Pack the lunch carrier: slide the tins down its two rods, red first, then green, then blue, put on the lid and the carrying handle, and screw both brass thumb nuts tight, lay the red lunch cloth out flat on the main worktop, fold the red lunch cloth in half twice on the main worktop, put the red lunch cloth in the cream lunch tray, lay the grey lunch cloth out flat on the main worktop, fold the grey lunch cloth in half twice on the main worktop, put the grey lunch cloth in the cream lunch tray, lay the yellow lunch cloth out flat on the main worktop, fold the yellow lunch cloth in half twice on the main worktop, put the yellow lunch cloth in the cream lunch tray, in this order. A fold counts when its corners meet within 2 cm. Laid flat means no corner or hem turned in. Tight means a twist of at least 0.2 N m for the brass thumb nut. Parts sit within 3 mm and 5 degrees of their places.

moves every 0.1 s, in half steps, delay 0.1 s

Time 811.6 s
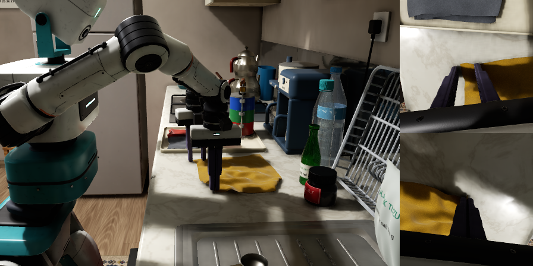C518 R510616476500600500401500487002e474517418 L498618533502600501597498525034e457537595

L500510500
L500512500
hold
L500510500500500503495
hold
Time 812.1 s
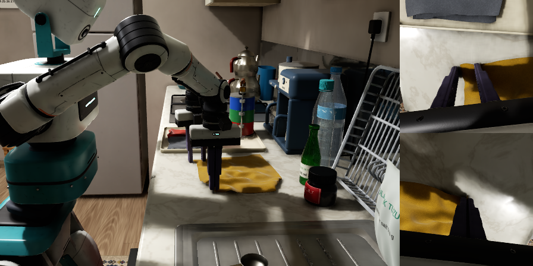C518 R510616476500600500401500487002e474517418 L498618533503600501597497525033e457538595

hold
hold
L497510500499500502494
hold
hold
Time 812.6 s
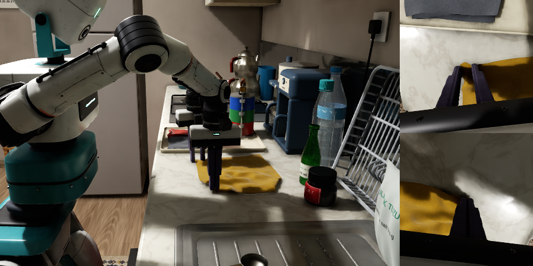C518 R510616476500600500401500487002e474517418 L498618533503600501597497526023e457538595

hold
L496510499500502503495
hold
L496510502500500503500
hold
L496510502500500503494
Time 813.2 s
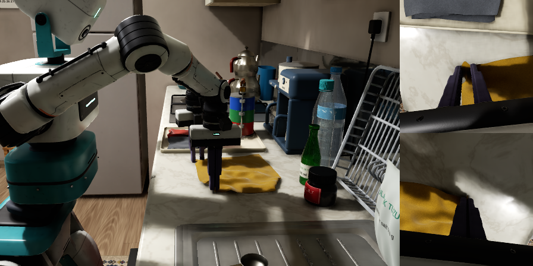C518 R510616476500600500401500487002e474517418 L498618533503600501597497525018e457538595

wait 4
L494512501
hold
hold
L496512502500500503496
hold
L496512502500500503496
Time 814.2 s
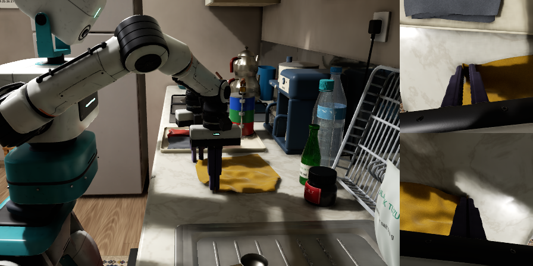C518 R510616476500600500401500488002e474517418 L498618533503600501597497525011e457538595

hold
hold
hold
hold
L494512501
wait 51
L496510502
hold
L496510502500500503495
hold
hold
hold
hold
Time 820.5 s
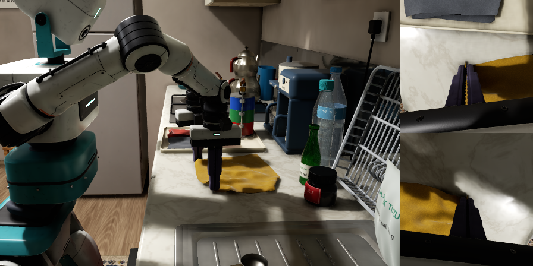C518 R510616476500600500401500487002e474517418 L498618533503600501597497525003e457538595

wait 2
R498492496 L496500499500502503500
R496484492 L495490496500504503500
R490474487 L498474490499506502500
R488468483499502502500 L497462487499508502500
R487466481499504502500 L496458489499510504500
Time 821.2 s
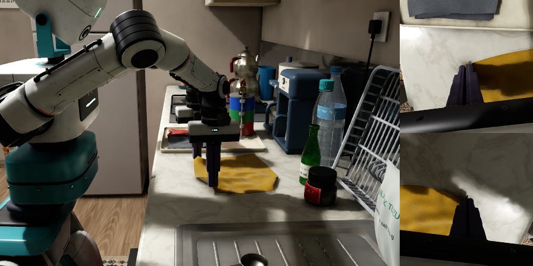C518 R509612474500600500401500488002e472515416 L498614531501600500598499522003e457537594

R487468481 L496460489499508504500
R485468480500502500500 L496462486500506503500
R484466482 L496462486502506501500
R484464482 L493464487500506500500e499478492
R484466482 L493466487500504500500
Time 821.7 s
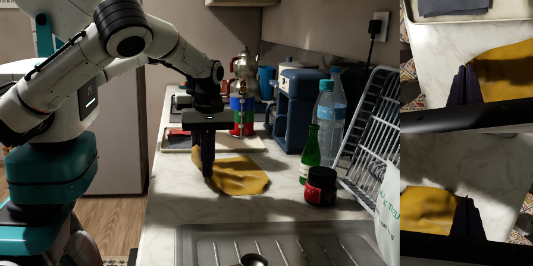C518 R505603469500600500401500490002e467509410 L497603528499600500599501515003e458533592

R484466482 L493466487500504500500
R484466482 L491466485500504500500
R483466483 L489464486500504500500
R483466483 L489466486499504502500
R483466483 L489468486499504502500
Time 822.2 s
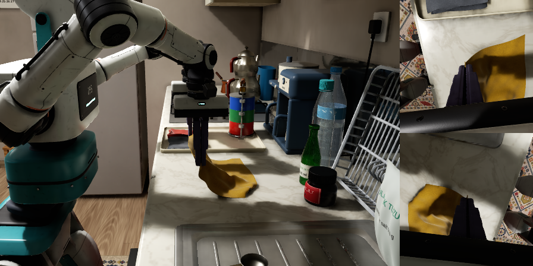C518 R500593464500600500401500490002e462505404 L494594524499600500599501511003e457528589

R483466483 L489466486500504500500
R481466482 L486466486500504500500
R480468484 L487468484500506500500e496478489
R480468484 L486470486
R479468485 L484470487500504500500
